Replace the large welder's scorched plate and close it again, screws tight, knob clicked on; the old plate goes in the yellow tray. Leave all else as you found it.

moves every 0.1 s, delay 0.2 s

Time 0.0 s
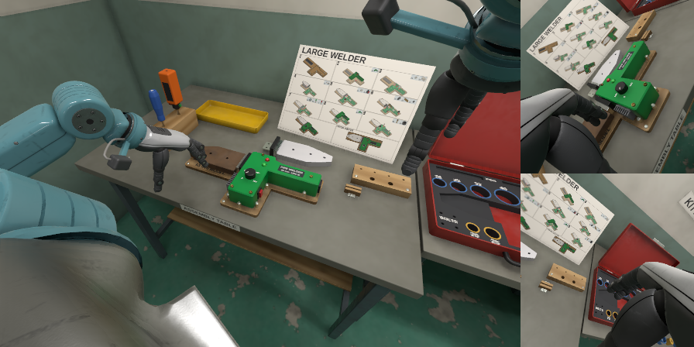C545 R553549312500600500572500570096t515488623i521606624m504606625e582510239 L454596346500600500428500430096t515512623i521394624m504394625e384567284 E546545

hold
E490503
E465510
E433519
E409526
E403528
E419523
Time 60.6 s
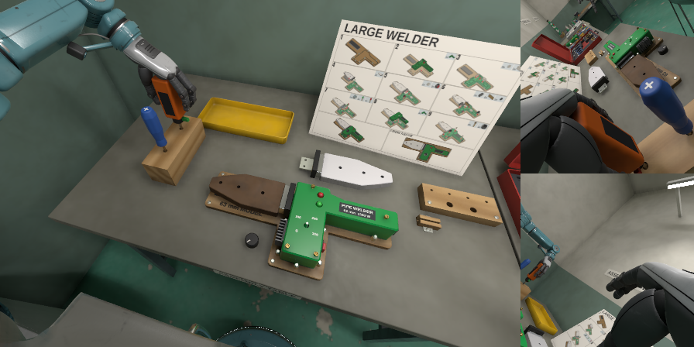C554 R610576272447558562462419544096t515488623i524606624m507606625e608582178 L445590370502600501403502524065t515493624i523414625m506413625e402545312 E516553

R486507519495505499500t500510501i500485501m500488500 L500481500t500511500i500489500m500490500e500489501
R474511532490509498500t500513501i500485501m500488500 L500466500t500515500i500485500m500485500e501482501
R463514541485514497500t500512500i500494500m500489500 L500455500t500512499i500490500m500487500
R463512537485514496500t500504500i500497500m500495500 L501458499i500494500
R475507523491510497500t500501500m500499500 L504475497
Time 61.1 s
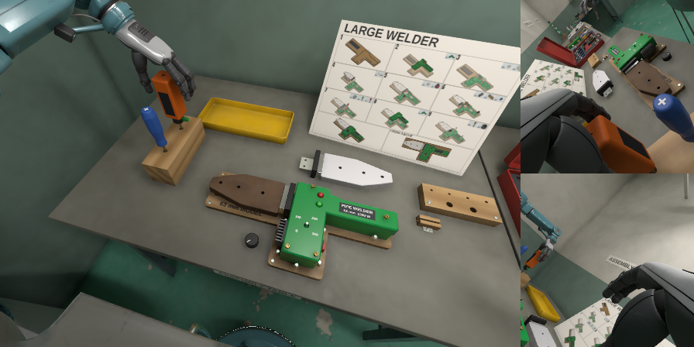C554 R600581284456568558466427560075t516501625i524590625m506593625e610578177 L445577370502600501403502524094t515508624i524399625m507399626e402539312 E516553

R486503512495507499500t500506500i500496500m500498500e513477501 L507489495t500501500i500499500
R489503508496505499500t500502500i500499500m500498500e512478502 L508493493500501500500
R490503508495504499500t500504500i500498500m500497500 L507493494
R491502508495505499500t500499500i500501500m500499500 L506494494
R491503508495505499500 L507494494
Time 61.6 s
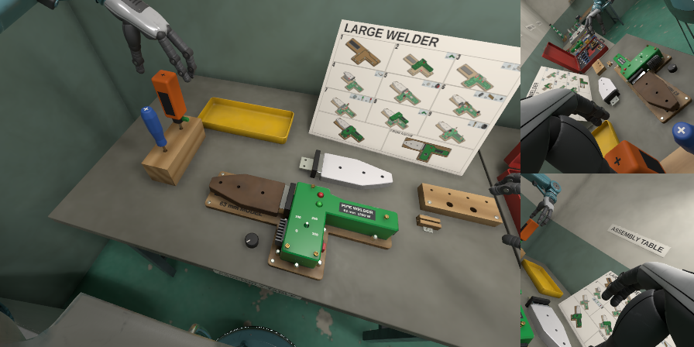C554 R592583292466577554473437573068t516506625i523588625m506589625e618564179 L448569367502600501403502525096t515510624i524397625m507396625e402536312 E516553

R490503508496505499500 L507494494
R489503508496504499500 L507494495
R489503508495503499500 L507494495
R487503508495503499500 L508495493
R486503509494505499500 L512498490
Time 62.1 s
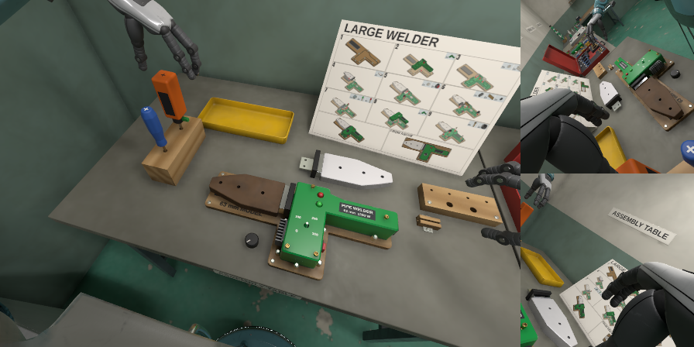C554 R586585296472582549478445580068t516505625i523588625m506589625e625550185 L452565364502600501403502524096t515510624i524397625m507396625e401536311 E516553

R485503510493507499500 L514500488e496498498
R487503511494508499500 L515501488
R488504510493508498500 L515500487
R488504509493507498500 L515501487500501500500
R487503510493507499500e505468539 L515501488e500502500
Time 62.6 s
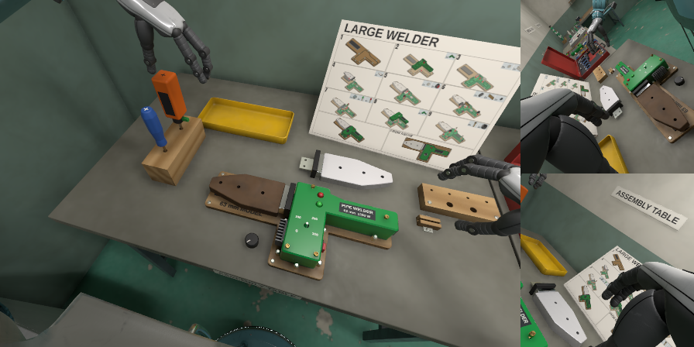C554 R579588301480589541486455588068t516505625i523588625m506589625e630543199 L459565358502600501403502525096t515510624i524397625m507396625e399535310 E516553

R481507513490510498500 L522502482e499501499
R472511516485515497500 L532505473499500500500
R466515517482518496500e477465595 L539508467
R463521513480519496500e464476594 L544511464500501500500e507501505
R466527506480519496500 L548513460500501500500e510499506
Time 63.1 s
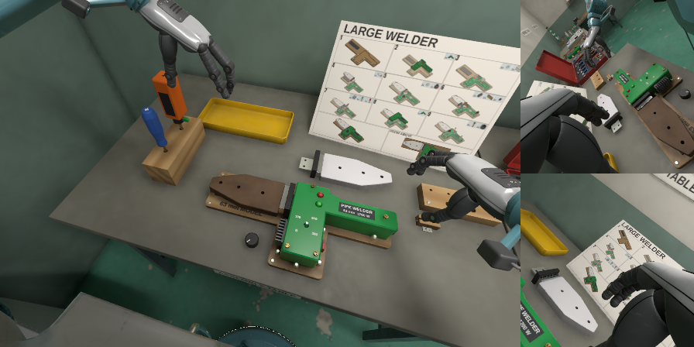C554 R567593308492597523506477597068t516505625i523588625m506589625e626523235 L474567346501600501403501525096t515510624i524397625m507396625e399537310 E516553

R476528498485515496500 L549515458e516501509
R487526493490509497500 L549519458499501500500e522502512
R495515495495504499500 L549523460
R499505498 L548525461
L545530462
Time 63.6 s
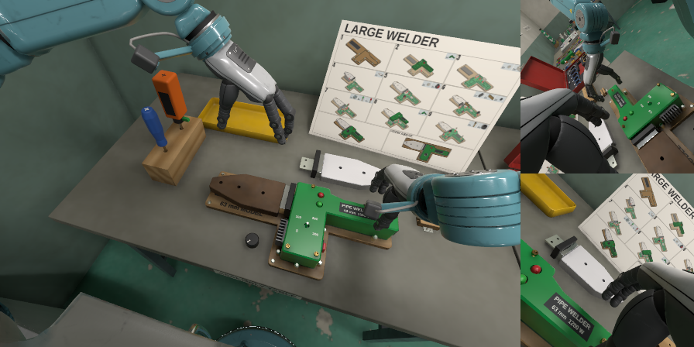C554 R557606307500600500528500596068t516505625i523588625m506589625e611522262 L500576324500600500404500527096t515510624i524397625m507396625e409537316 E516553

L542535464
L537542469500501500500e535515509
L529546476e531518506
L517543486e519520502
L507534494
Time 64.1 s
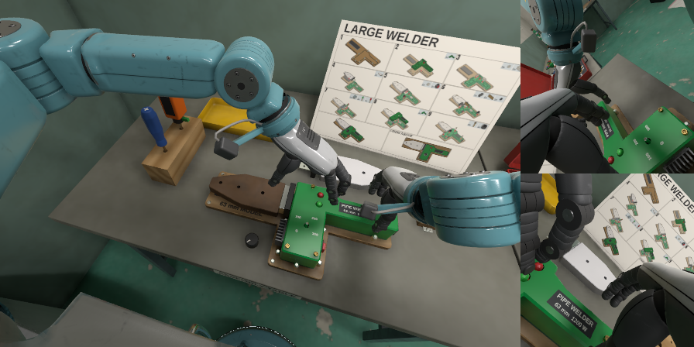C554 R557606307500600500528500596068t516505625i523588625m506589625e611522262 L521596306500600500404500528096t515510624i524397625m506396625e427544321 E516553

L502519499
hold
hold
hold
hold
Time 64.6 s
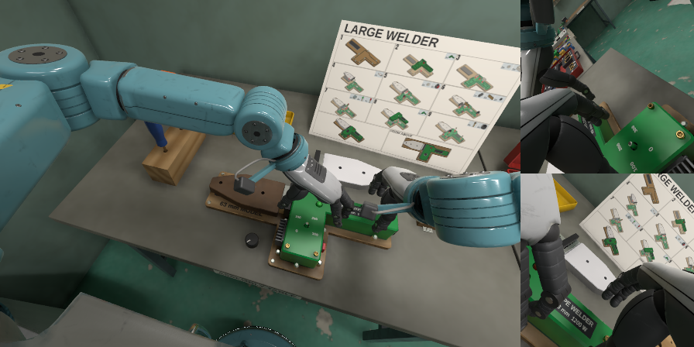C554 R557606307500600500528500596068t516505625i523588625m506589625e611522262 L523606305500600500404500528096t515510624i524397625m507396625e430549321 E516553

R500507500t500503500i500496500m500497500 L500507500t500497501i500502500m500503500
R501514500t500504500i500495500m500495500 L500514500t500495501i500504500m500505500
R500517500t500504500i500495500m500495500 L500517500i500504500
R500515500t499504500i500495500m500495500 L500515500t500496500i500505500m500505500
R500510500t499504500i500495500m500495500 L500510500t500497500i500505500m500505500
R500506500t500504500i500495500m500495500 L500506500t500497500i500505500m500505500
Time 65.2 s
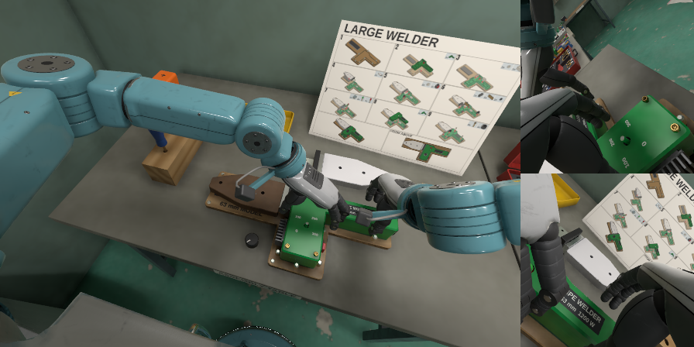C554 R557612307500600500528500596059t515509625i523583625m506583625e610526264 L523612305500600500404500528088t515504625i524402625m506401625e430553321 E516553

R500503500t500504500i500495500m500495500 L500503500t500497500i500504500m500505500
Rt500504500i500495500m500495500 Lt500497500i500504500m500505500
Rt500504500i500495500m500495500 Lt500497500i500505500m500505500
Rt500504500i500495500m500495500 Lt500497500i500504500m500505500
Rt500504500i501500500m500495500 Li500505500m500505500
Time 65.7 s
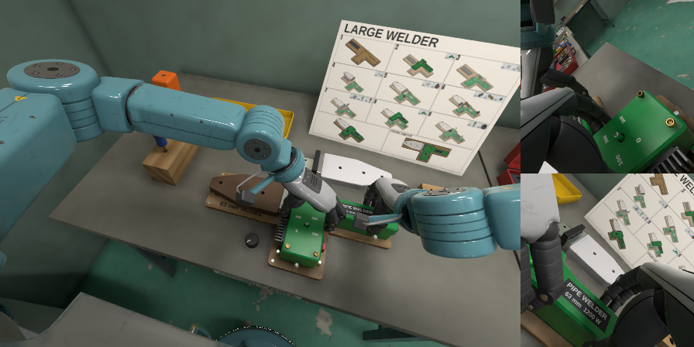C554 R557614307500600500528500596045t515515625i523575625m506576625e610527265 L523614305500600500404500528075t515500625i523410625m506409625e430554321 E516553

Rt500505500i500501500m500498500 Lt500498500i501500500m500501500
Rt500508499i500496499m500496499 Lt500494500i500503500m500503499
Rt502524494i499487497m500488496 Lt501476499i499512500m500512498
Rt504539486i498479494m499480492 Lt502459494i498521498m500521496
Rt504543483i497478494m499478491 Lt503455492i498524498m499523496
Rt504543483i497476494m499477491 Lt503454490i498525497m499525495
Lt503454490
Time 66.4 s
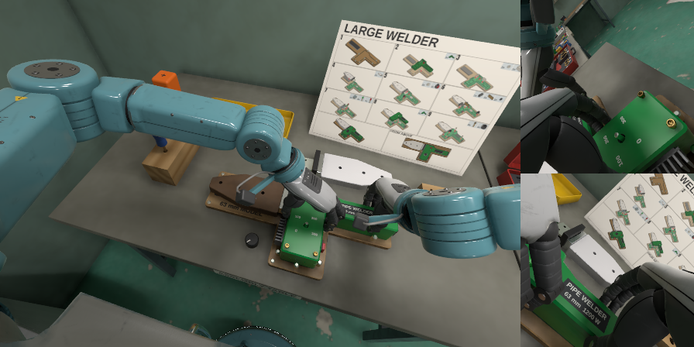C554 R557614307500600500528500596037t515520624i523573625m506573625e610527265 L523614305500600500404500528068t515495625i523413625m506413625e430554321 E516553

R500499500i498476493 L500499500
R500498500 L500498500i499525497
R500497500 L500497500
R500496500 L500496500
R500496500 L500495500
R500496500 L500496500
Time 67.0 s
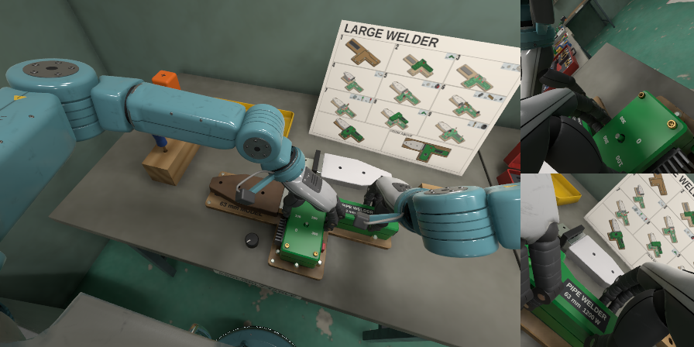C554 R557613307500600500528500596037t515520624i524572625m506572625e610527264 L523613305500600500404500528067t516495625i524413625m506413625e430553321 E516553

R500497500 L500497500
hold
hold
hold
R500497500 L500498500
R500495500 L500495500
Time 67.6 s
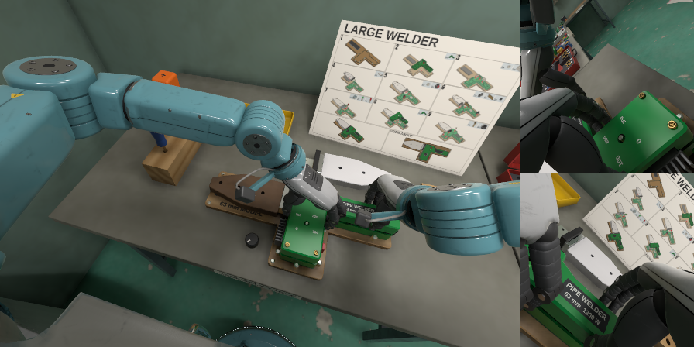C554 R557612307500600500528500596037t515520624i524572625m506572625e610526264 L523612305500600500404500528067t516495625i524413625m506413625e430553321 E516553

R500493500 L500493500
R500491500 L500490500
R500482500 L500482500
R502473499 L503473499e502483503
R513469494 L514469494e514480504
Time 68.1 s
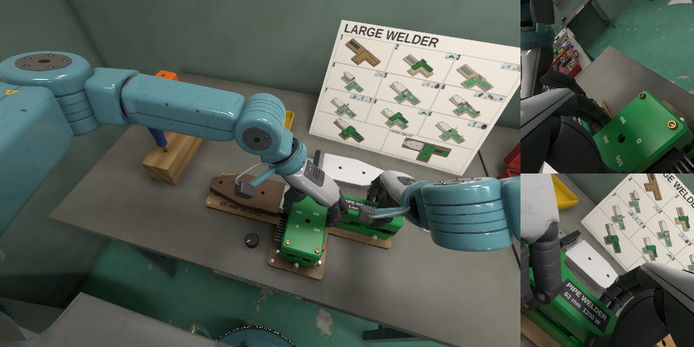C554 R557607307500600500528500596037t515520625i524572625m506572625e611522262 L523606305500600500404500528067t516495625i524413625m506413625e429550321 E516553

R527471488 L528470488e529482504
R541478483 L541478483e543487502
R550487479 L550487480e552492499
R554496478500500499500 L553496478e556497494
R554502478 L553502477e556501489
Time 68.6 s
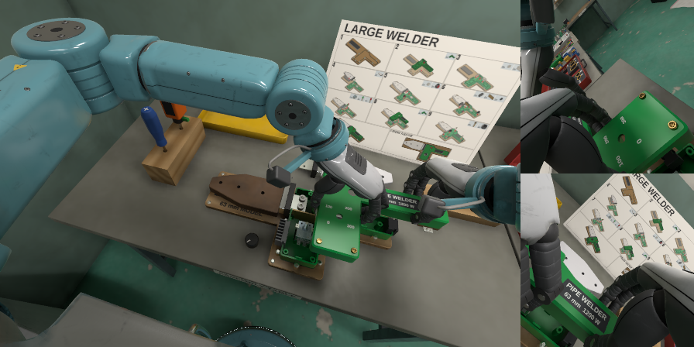C554 R573593300499600500528500596037t515520625i524572625m506572625e624517238 L540593298500600500404500528067t516495625i524413625m506413625e447542322 E516553

R553509478 L553509478e554505485
R552515478 L552515478e552509481
R549523480 L549523480e548523477
R544530481 L544530481e542530473
R535537485 L535538486e532535473
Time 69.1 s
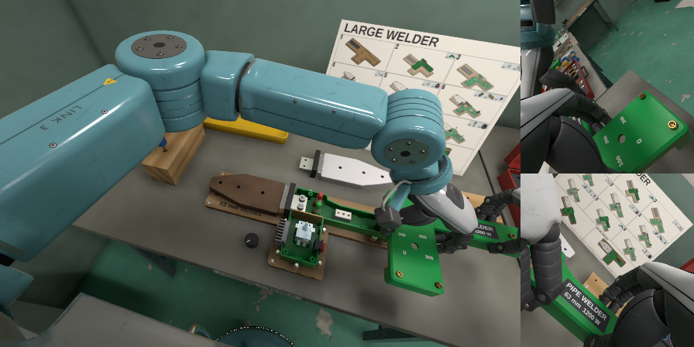C554 R601599288500600500528500596037t515520624i524572625m506572625e630541201 L568599286499600500404499528067t516495625i524413625m506413625e476547313 E516553

R525541489 L524542490e522535476
R513537494 L513537495e511529484
R505527498e502495506 L504528498e503522490
R500521499e504490511 L500521500e499520492
R500517499 L500517500
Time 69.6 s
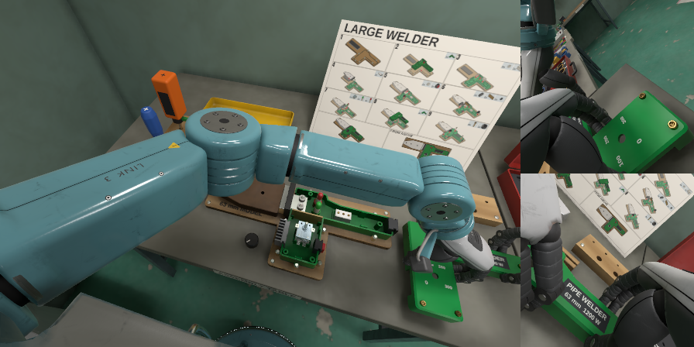C554 R613618283500600500528500596037t515520624i524572625m506572625e628549193 L579618281500600500404500528067t516495625i524413625m506413625e486563302 E516553

R500510500 L500511500
hold
hold
R500500500t506543482
Rt504534489i498482495m499483494 L500500501t502464495i498519498m500518497
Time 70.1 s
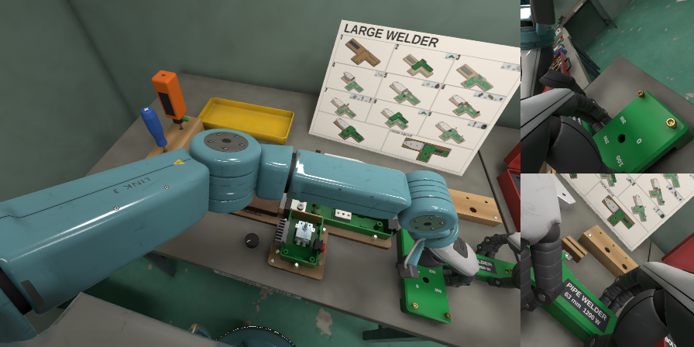C554 R613624283500600500528500596037t515520624i524572625m506572625e629546196 L579623281500600500404500528067t516495625i524413625m506413625e486567300 E516553

Rt501512498i499494499m500494499 Lt500488500i499506500m500506499
Rt500499500i500501500m500501500 Lt500501500i500499500m500499500
Rt500499500i500501500m500501500 Lt500501500i500499500
Rt500499500i500502500m500502500 Lt500501500i500498500m500498500
Rt500499500i500502500m500502500 Lt500501500i500498500m500498500
Rt500494500i500505500m500505500 Lt500504500i500494500m500494500
Rt500489499i500510500m500510500 Lt500509500i500489500m500489500
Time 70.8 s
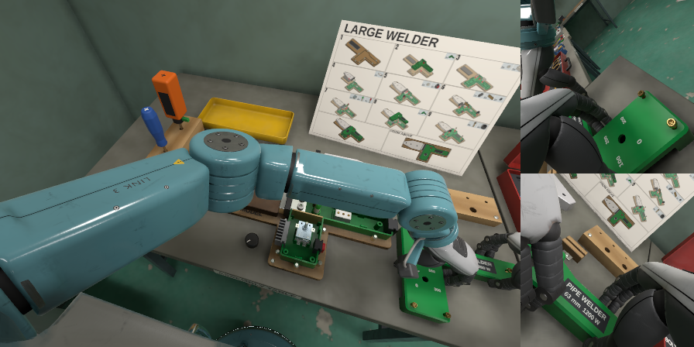C554 R613624283500600500528500596043t515517625i524575626m506575626e629546197 L579623281500600500404500528074t516499625i524411625m507410625e486567301 E516553

Ri500511500m500512500 Li500492500m500489500
Rt500494500i500507500m500507500 Li500494500m500493500
hold
Rt500500501
Rt500501500
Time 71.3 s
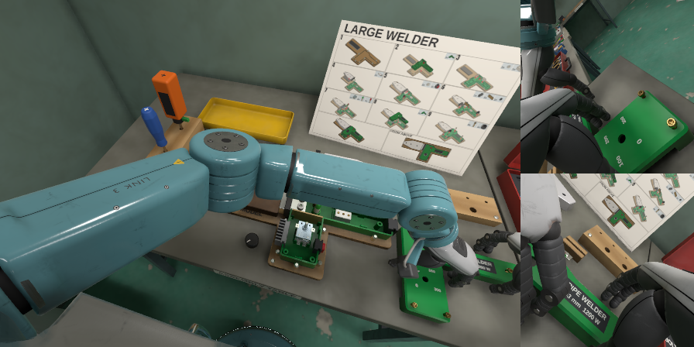C554 R613624283500600500528500596066t515506624i524586626m506587626e629546196 L579623281500600500404500528095t515508624i524399626m507398625e486567301 E516553

hold
L500501500
R500501500
hold
R500500500
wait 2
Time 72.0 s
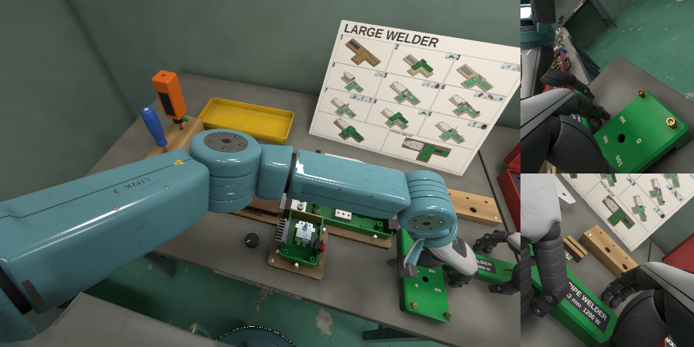C554 R613624283500600500528500596064t515507624i524586626m506587626e629546197 L579624281500600500404500528095t515508624i524399626m507398625e486567300 E516553

hold
R500486500 L500485500t500504499i500495499m500495500
R499472501 L498470501500499500500
R494462507 L489462505500490500500
R488459517500500500500 L477462511500479500500
R479463531e510456544 L461469520500472500500
R470471543e508439569 L447478526499469501500
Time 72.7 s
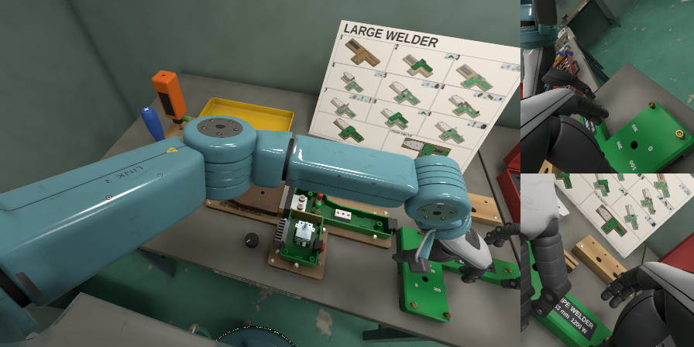C554 R611611286500600500528500596065t515507624i524586626m506587626e629546196 L576611283500600500402500518096t515511623i524394624m507393625e481560308 E516553

R465478550e497441578 L440485529499469501500
R463482550 L438490530499470500500
R469483543 L438495530500472500500
R476485533 L438497530500473501500
R487491519 L438499530499474502500e448498506
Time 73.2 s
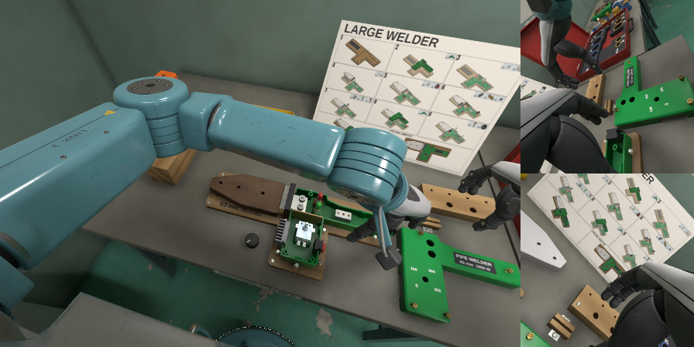C554 R595597309500600500528500596065t515507624i524586626m506587626e626520232 L547601297501600500407501463096t515512623i524394624m507393625e453559319 E516553

R496497506 L437501530499475502500e446497502
L437501530500476501500e445498497
L437502530500477501500e444498492
L437503530499478501500e444496487
L437503530499479501500e444495482
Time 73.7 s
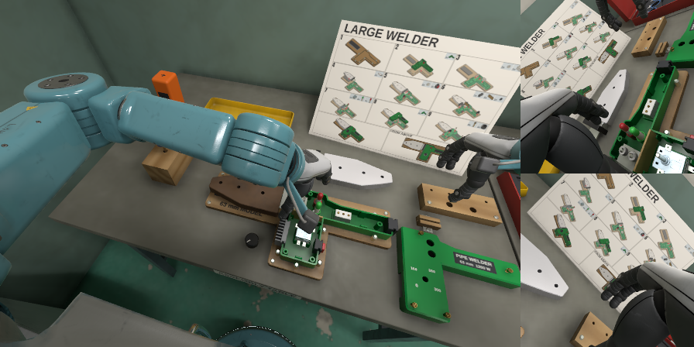C554 R590594316500600500528500596065t515507624i524586626m506587626e623517238 L513600314501600501434501425096t515512623i524394624m507393625e423558319 E516553

L438502530500481501500e445493478
L440502530500482501500e449490475
L447502526499485501500
L458502520500489501500
L476501511
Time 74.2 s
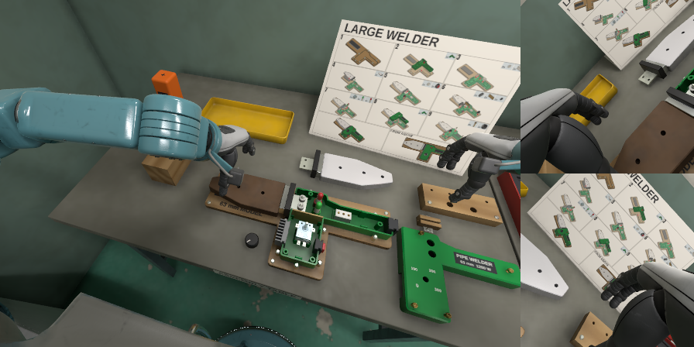C554 R590594315500600500528500596065t515507624i524586626m506587626e624517237 L480601330501600500466500406096t515512623i524394624m507393625e395553306 E516553

R500500500 L492500504
L500500501
hold
B500499500
B499490500
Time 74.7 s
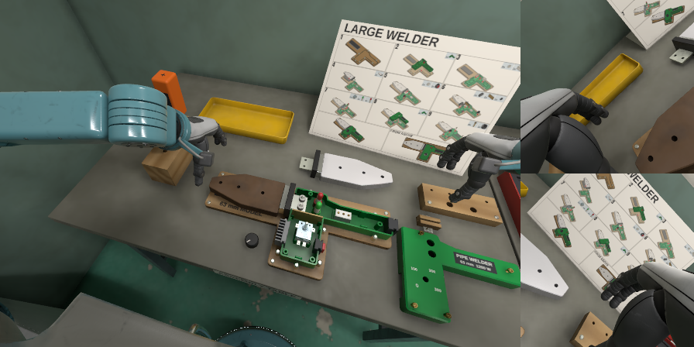C554 R590594315500600500528500596065t515507624i524586626m506587626e624517237 L471601334500600500472500404096t515512623i524394624m507393625e390552303 E516553

B498475499
B497461499
B496454499
B496454499
B497462499
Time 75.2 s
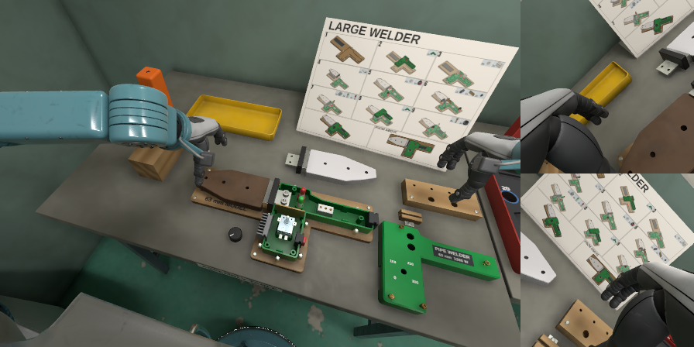C554 R590594316500600500528500596065t515507624i524586626m506587626e623517237 L471601334500600500472500404096t515512623i524394624m507393625e390552303 E516553

B498477499
hold
hold
hold
hold
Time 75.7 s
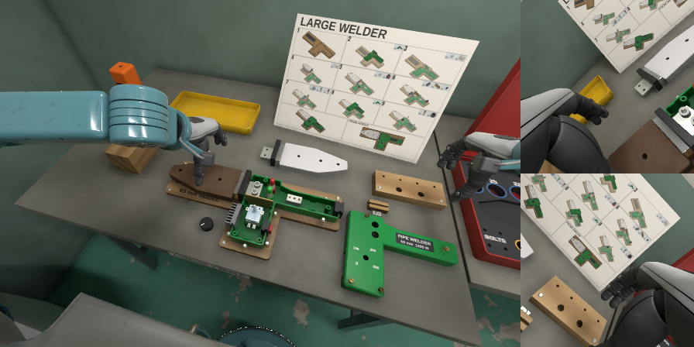C554 R590594316500600500528500596065t515507624i524586626m506587626e624517237 L471601334500600500472500404096t515512623i524394624m507393625e391552303 E516553

hold
hold
L500512500
L500523500500499500500
L500526500
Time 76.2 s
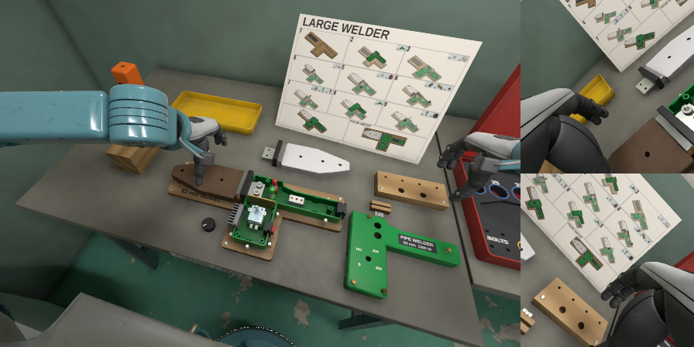C554 R590594316500600500528500596065t515507624i524586626m506587626e624517237 L471603334500600500472500404096t515512623i524394624m507393625e391553303 E516553

L500523500
L500514500
hold
hold
hold
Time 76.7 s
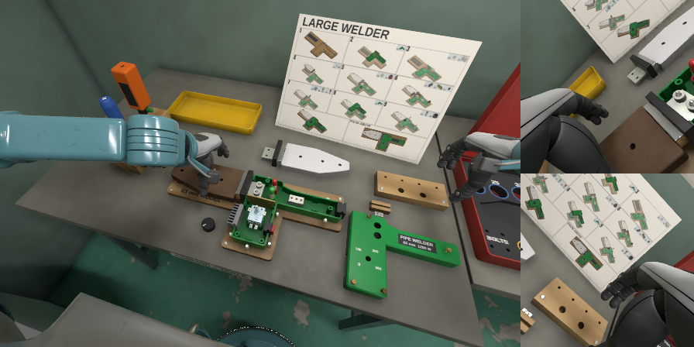C554 R590594316500600500528500596065t515507624i524586626m506587626e624517237 L471612334500600500473500404096t515512623i524394624m507393625e391557302 E516553

hold
hold
L499500501
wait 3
L500508500t500494501i500509501m500505500
L500516500
L500517500i500507501m500505500
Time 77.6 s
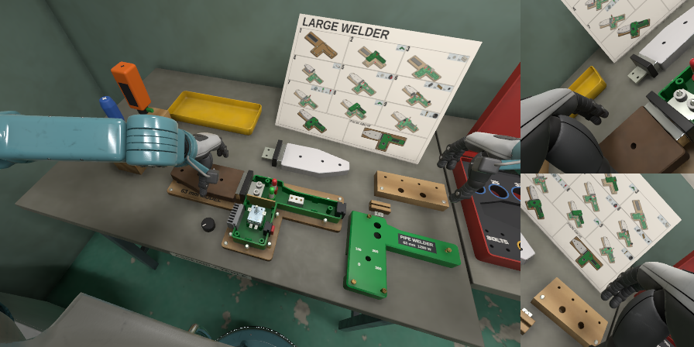C554 R590594316500600500528500596065t515507624i524586626m506587626e624517237 L471614334500600500473500404096t515511623i524396625m507394625e391558302 E516553

L500514500t500496501i500505500m500505500
L500509500i500505500m500505500
L500506500i500505500m500505500
Lt499504499i500499500m500505500
Lm500505500
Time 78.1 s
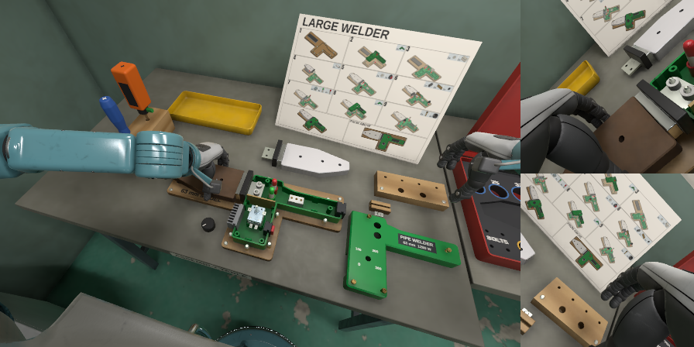C554 R590594316500600500528500596065t515507624i524586626m506587626e624517237 L471620334500600500473500404085t516504625i524406625m507403625e391561301 E516553

Lm500505500
Lt500493502i500505501m500503500
Lt501473503i499514501m500512499
Lt502456500i498522500m499520498
Lt502452496i498524499m499523496
Lt502455496i498525499m499524496
